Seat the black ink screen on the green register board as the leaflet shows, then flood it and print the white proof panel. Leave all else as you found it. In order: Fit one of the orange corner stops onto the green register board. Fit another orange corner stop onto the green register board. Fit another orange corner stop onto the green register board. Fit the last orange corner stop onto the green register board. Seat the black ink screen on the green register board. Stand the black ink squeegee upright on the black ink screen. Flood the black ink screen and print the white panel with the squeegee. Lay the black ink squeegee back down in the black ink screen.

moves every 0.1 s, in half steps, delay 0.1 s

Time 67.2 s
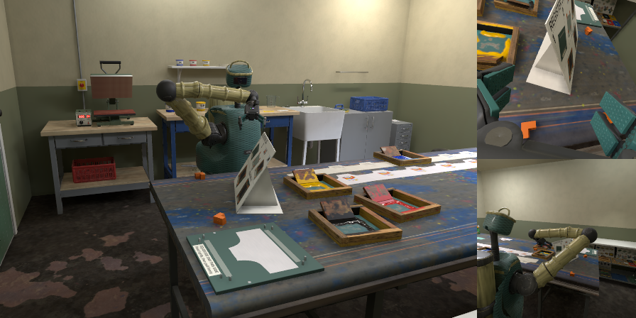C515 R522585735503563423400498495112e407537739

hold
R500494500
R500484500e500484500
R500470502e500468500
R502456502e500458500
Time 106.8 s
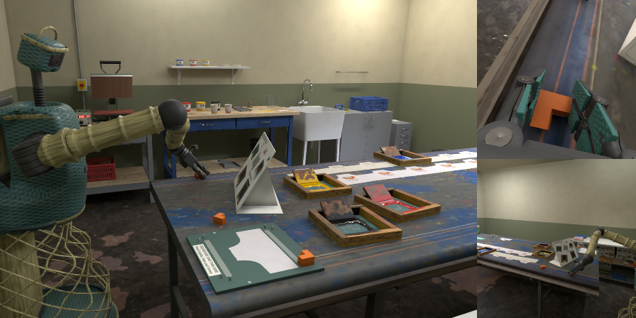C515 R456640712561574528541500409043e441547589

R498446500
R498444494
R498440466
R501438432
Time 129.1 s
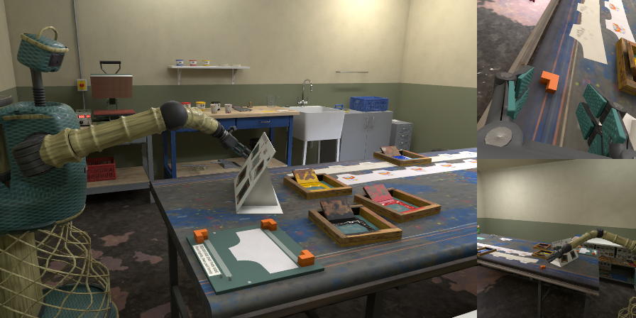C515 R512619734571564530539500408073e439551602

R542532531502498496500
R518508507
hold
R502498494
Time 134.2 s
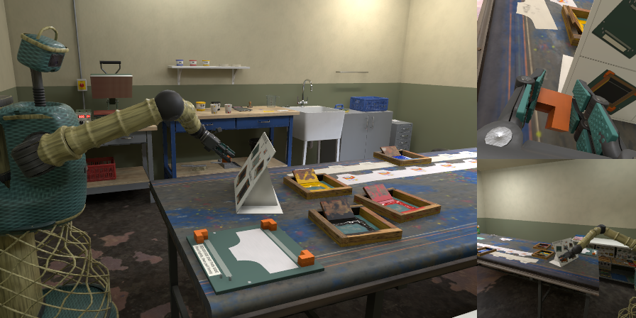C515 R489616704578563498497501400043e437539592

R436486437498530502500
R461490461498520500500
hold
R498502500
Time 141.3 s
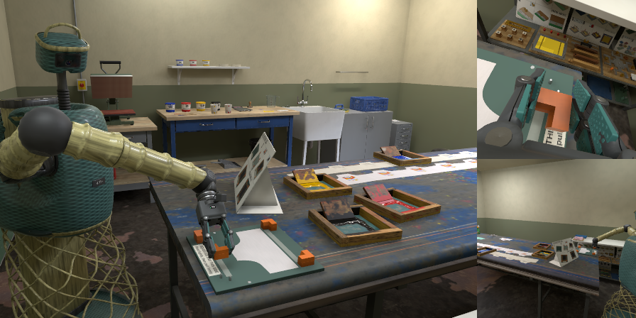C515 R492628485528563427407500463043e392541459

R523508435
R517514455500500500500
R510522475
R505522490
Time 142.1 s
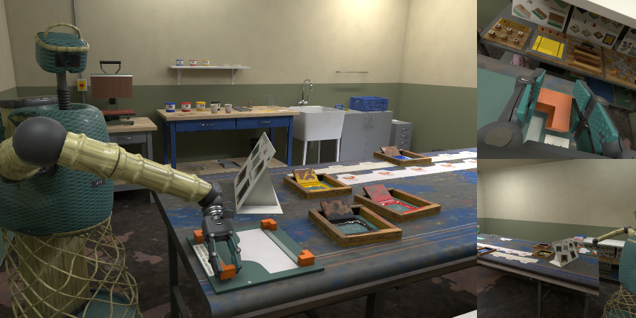C515 R497635472528564428407499464043e390546455

R500512500
R498508502
hold
hold
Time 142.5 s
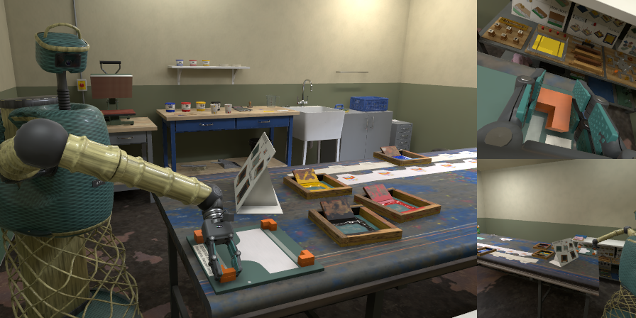C515 R497637472528564428407499464043e391547455

R500504502
R500510502
hold
R500504502500500500521
hold
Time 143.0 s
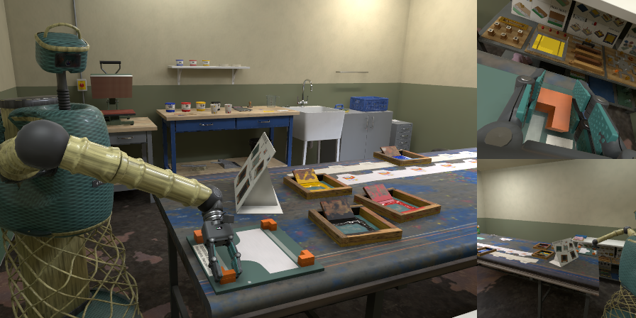C515 R497638472528564428407499464043e391548455

hold
hold
R498496500
R498478504
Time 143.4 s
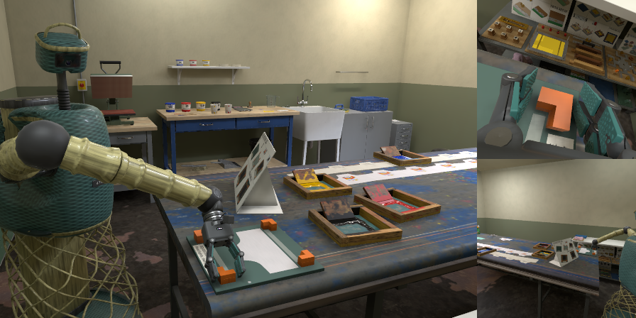C515 R497639472528564428407499464064e391548455

R498460506
R497450512
R495450508500502500486
R494456472506514502500
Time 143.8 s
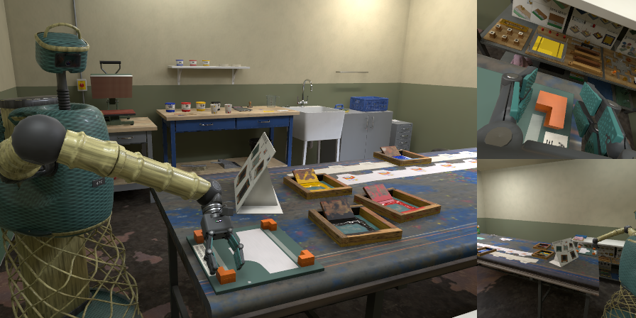C515 R497632474528564428407499463064e390544456

R493466431512526505500e477502482
R492472409514532503500e475508478
R493476405512532503500e479510481
R492474407512530503500
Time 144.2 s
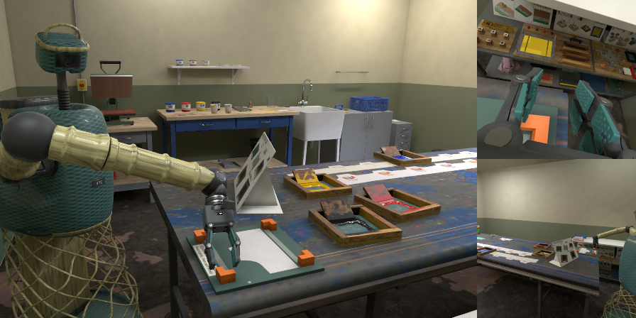C515 R495624462515569429402500479050e385543453

R491478405512532501500
R489482403512532499500
R491484405512530499500
R493482405512530499500
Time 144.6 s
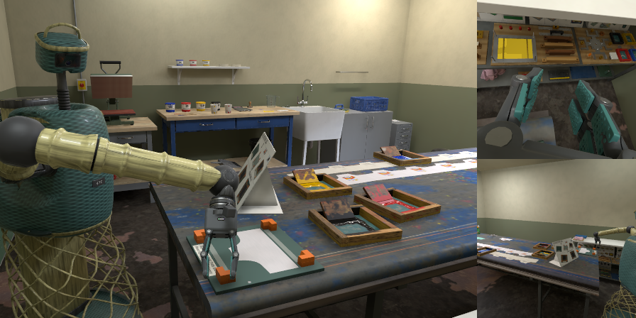C515 R493619438496577436400500505050e381546449

R492484407512530497500
R490486407512532497500
R490488409512532497500
R492490413510530495500
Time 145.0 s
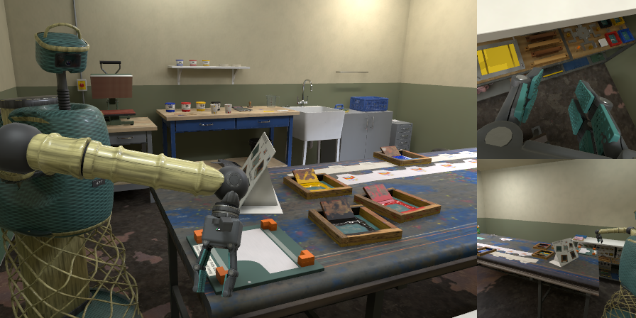C515 R492616420485582445403500526050e382549448

R493490421510528495500
R495494452506518496500
R499498484
hold
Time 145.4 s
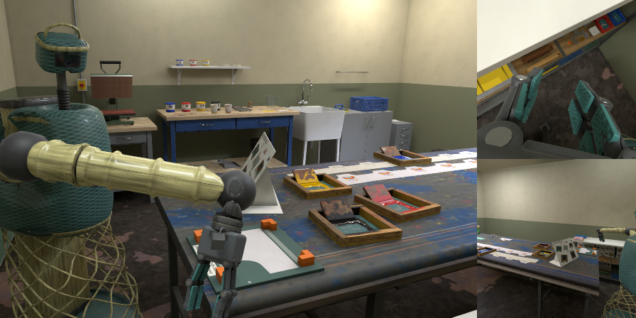C515 R490614404478587456410499544050e385553449

hold
hold
hold
B500500506
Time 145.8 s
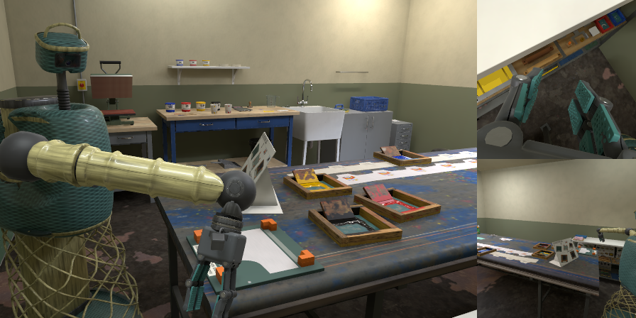C515 R490614404478587456410500544050e385553448

B500500517
B500500530
R506500506 B500500541
B500500551
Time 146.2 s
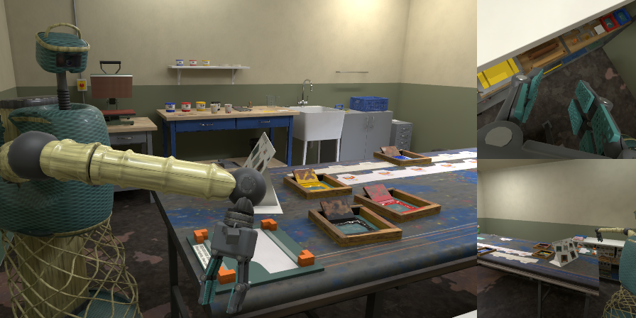C515 R500614412481587455408500539050e392553452

R502498504 B500500560
R502498504 B500500567
B500500573
R502498504 B500500576
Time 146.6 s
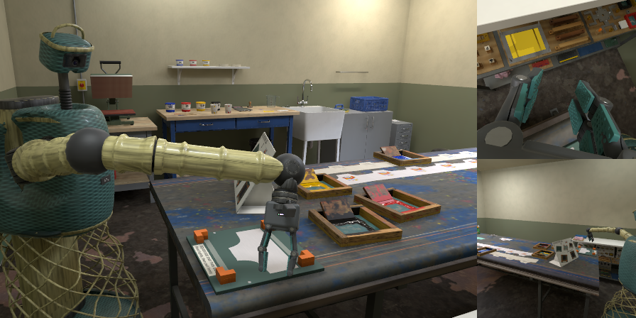C515 R537614453490587452402500520050e427553472

B500500578
B500500577
B500500575
B500500569
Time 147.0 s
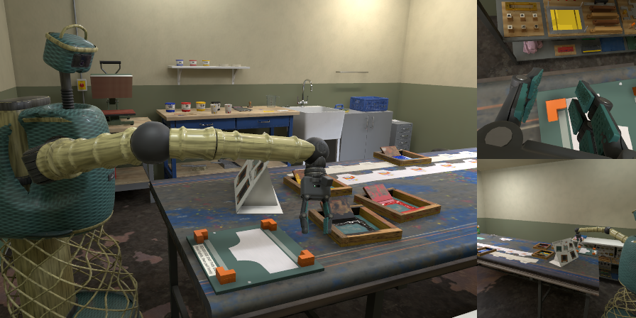C515 R564614500500587450400500500050e450553493

B500500563
R498498500 B500500553
R498498498 B500500543
R498498496 B500500533
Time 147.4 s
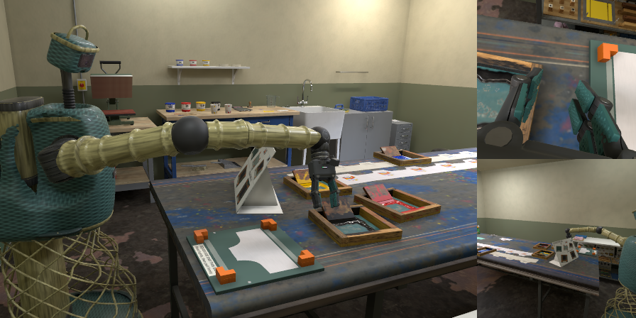C515 R581614552510587451402500479050e472553524

B500500521
R498498496 B500500509
R496498494
hold
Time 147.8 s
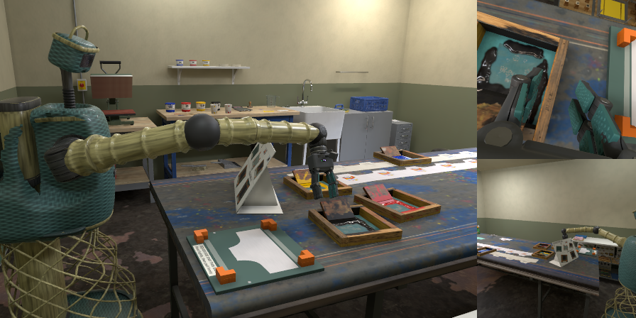C515 R584614565513587452403500474050e475553529

hold
hold
R502522506 B500500500
R505544508500498500500
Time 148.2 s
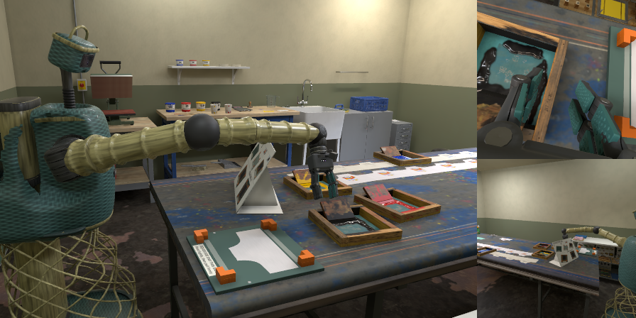C515 R584614565513587452403500474050e475554529

R506536506
R502512504
R498496502
hold
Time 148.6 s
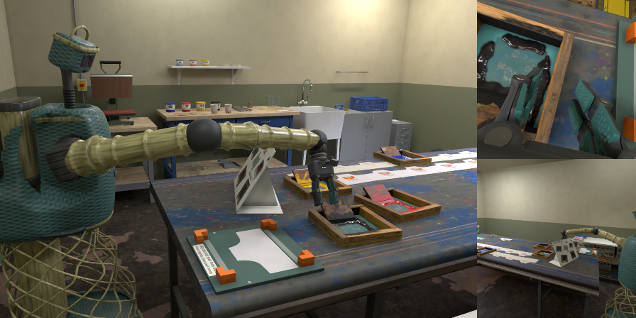C515 R585621566513587452404500473050e476556530

R500504500
R501524492
R501544484
R501556480
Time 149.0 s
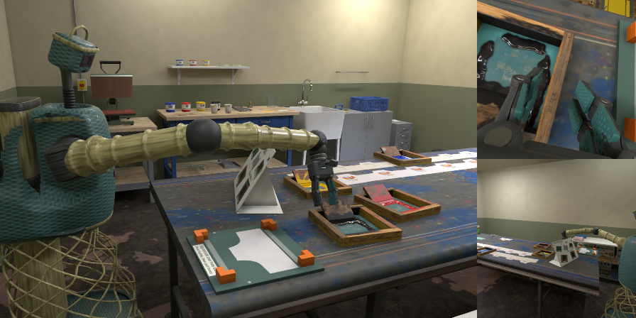C515 R585622565513587452404500473050e476557529

R501556480
R501548482
R501540486498500500491
R501532490
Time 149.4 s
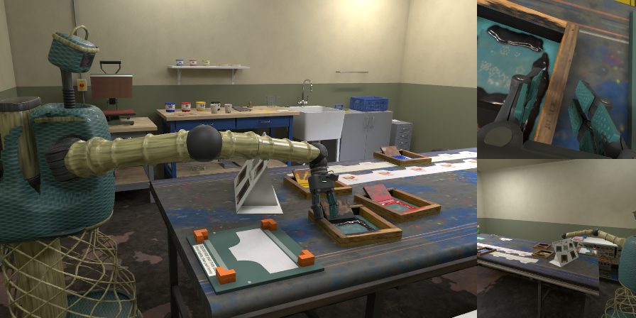C515 R585634561513587452404500473050e477562527

R501524492
R500512494
hold
hold
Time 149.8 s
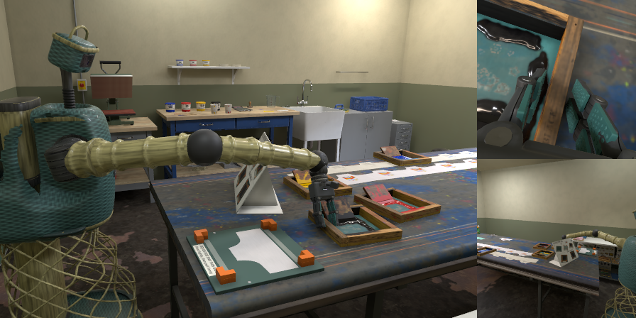C515 R586640559513586451404499473041e477565527

R498498502500500500490
hold
R500500502
R500500502
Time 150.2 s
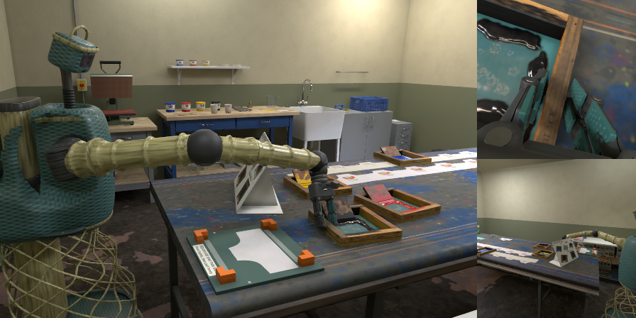C515 R586640559513586451404499473031e477565527

hold
R498498500500500498492
hold
hold
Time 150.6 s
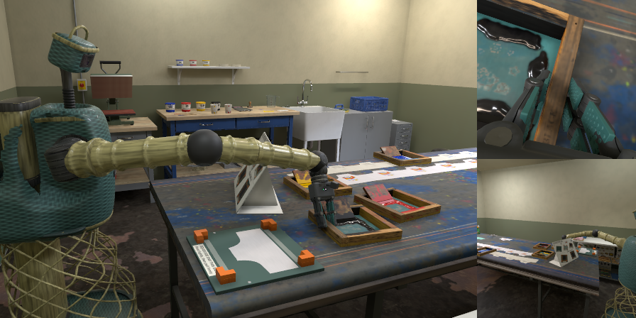C515 R586640559514586452404500474025e477565526

hold
R500498502500498502490
R500498502500498502490
R500498502500498500490
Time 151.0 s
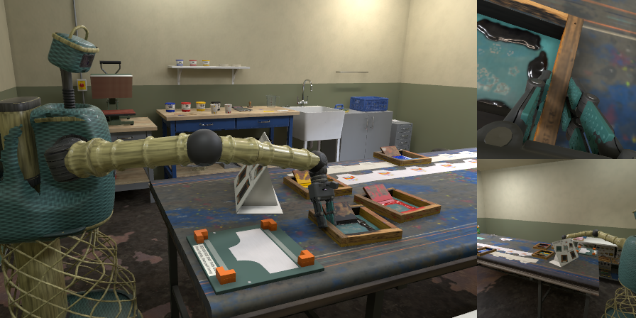C515 R586640559513586452404500474025e477565526

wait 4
R500490502
R500476502
R498456504494500500500
R498438506488500495500
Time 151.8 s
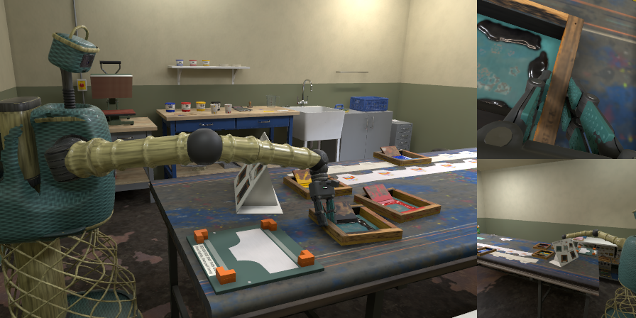C515 R586636559513586450404498473025e477563527

R499426508485500491500
R497416508487498491500
R496410504492490493500
R492412499498480496500
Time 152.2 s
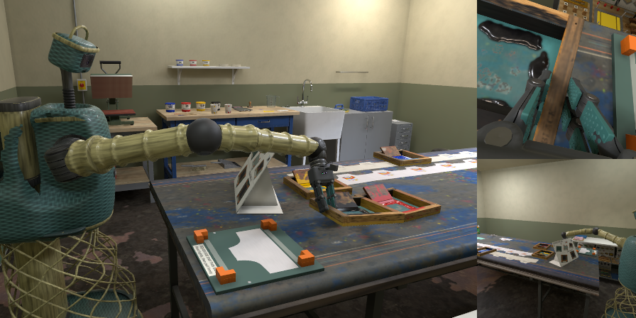C515 R585622560516580442404498472025e476557530

R484420493500474496500
R477430488502472496500
R473448488502470496500
R471462486502470496500
